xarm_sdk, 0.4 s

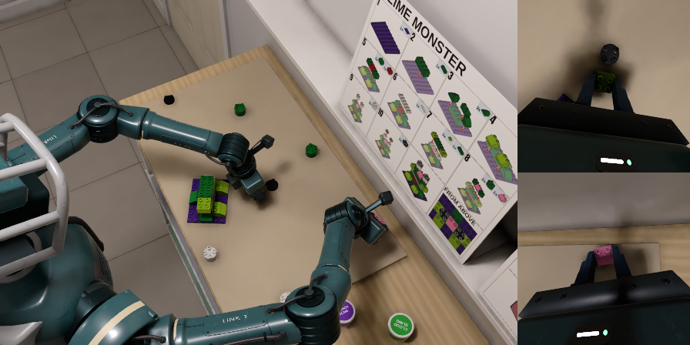R 660 -352 37, 60 -12 -79, -20 -98 0, 31. L 551 -65 31, 21 -8 -97, -35 -94 0, 30. Base. Camera 2 -597 1242, 41 38 -83, 65 -76 -4
right.set_servo_cartesian([659.9, -352.4, 37.1, -179.7, -38.1, -11.9])
right.set_gripper_position(236)
left.set_servo_cartesian([550.8, -64.9, 30.9, 180.0, -13.0, -20.6])
left.set_gripper_position(235)
base.move(0.0, 0.0, 0.0)

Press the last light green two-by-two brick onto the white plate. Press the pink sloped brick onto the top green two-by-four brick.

right.set_servo_cartesian([659.9, -352.5, 37.2, -179.7, -38.1, -11.9])
right.set_gripper_position(142)
left.set_servo_cartesian([550.8, -64.8, 41.5, 179.9, -13.0, -20.6])
left.set_gripper_position(142)
base.move(0.1, 0.0, 0.0)
